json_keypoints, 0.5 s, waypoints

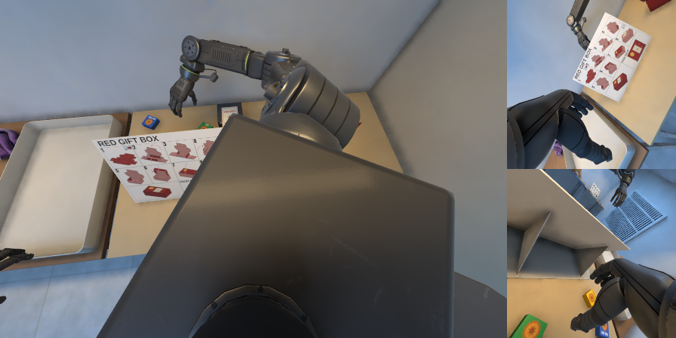R 500 -379 985, 15 7 -99, 23 97 10, 67, tips 13 -1 105, 17 79 106, 3 79 105, -10 79 103, -23 77 91. L 506 218 1103, 24 6 -97, -24 97 0, 67, tips 13 1 104, 18 -79 105, 3 -79 105, -11 -80 102, -23 -79 90. Base. Head -66 68. Camera 76 -53 1527, 15 -34 -93, -91 -40 0
{"right": {"points": [482.1, -387.5, 1103.8, 489.7, -421.4, 980.9, 509.4, -336.9, 989.8], "thumb": [12.5, -0.7, 104.7], "index": [17.3, 79.1, 105.5], "middle": [3.4, 79.1, 105.3], "ring": [-10.4, 79.5, 102.6], "little": [-22.6, 77.3, 90.8]}, "left": {"points": [477.3, 210.1, 1219.5, 495.0, 260.0, 1103.3, 516.3, 175.5, 1102.9], "thumb": [12.6, 0.6, 104.3], "index": [17.8, -79.0, 105.2], "middle": [2.9, -79.2, 105.3], "ring": [-10.7, -79.8, 102.3], "little": [-22.7, -78.5, 90.1]}, "base": [0.0, 0.0, 0.000], "head": [-1.155, 1.188]}

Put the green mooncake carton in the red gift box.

{"right": {"points": [476.6, -427.4, 1073.9, 489.8, -464.1, 952.3, 497.4, -377.3, 958.2], "thumb": [12.6, -1.3, 104.6], "index": [17.3, 79.2, 105.5], "middle": [3.4, 78.9, 105.3], "ring": [-10.4, 79.9, 102.5], "little": [-22.8, 80.6, 89.5]}, "left": {"points": [477.8, 210.0, 1219.3, 495.3, 260.1, 1103.1, 516.8, 175.0, 1102.8], "thumb": [12.5, 0.6, 104.3], "index": [17.8, -79.3, 105.1], "middle": [2.9, -79.4, 105.3], "ring": [-10.7, -79.3, 102.2], "little": [-22.4, -78.2, 90.1]}, "base": [-0.1, 0.0, 0.000], "head": [-1.154, 1.187]}
